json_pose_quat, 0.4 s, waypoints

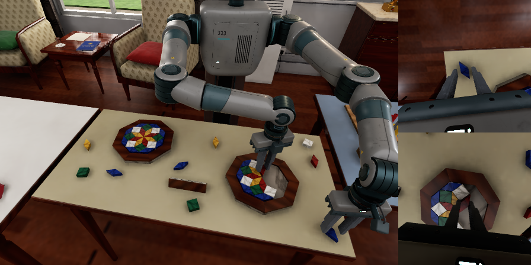R 598 88 46, 0 0 -100, -27 96 0, 23. L 817 257 34, 0 0 -100, -7 -100 0, 41. Base. Camera 1112 -145 695, -73 0 -68, -1 100 1
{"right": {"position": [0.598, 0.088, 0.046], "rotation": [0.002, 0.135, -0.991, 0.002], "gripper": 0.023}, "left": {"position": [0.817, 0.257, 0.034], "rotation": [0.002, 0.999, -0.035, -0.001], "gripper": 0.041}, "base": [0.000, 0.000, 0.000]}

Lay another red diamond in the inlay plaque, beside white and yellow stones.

{"right": {"position": [0.598, 0.086, 0.043], "gripper": 0.001}, "left": {"position": [0.816, 0.257, 0.025], "rotation": [0.001, 0.999, -0.035, 0.000]}}
